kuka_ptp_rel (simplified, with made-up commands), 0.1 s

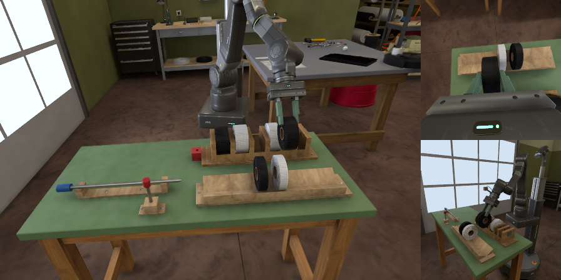R joints -39 32 86 -26 32 44, 604 304 209, 55 15 -82, 25 -97 0, 38. Torso joints 409. Base. Camera 1356 231 580, -83 -21 -51, -21 98 -5

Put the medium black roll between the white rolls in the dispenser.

PTP_REL {A1 0.89, A2 -2.52, A3 2.20, A4 2.31, A5 0.74, A6 -2.68}
GRIP(27.8)
